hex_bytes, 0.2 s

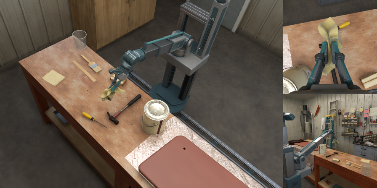R -66 1183 984, -44 83 -35, -61 0 79, 7. Base. Camera 2383, 7 78 62, 100 -9 0

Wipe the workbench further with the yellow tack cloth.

842A588B679580389DF15800800800
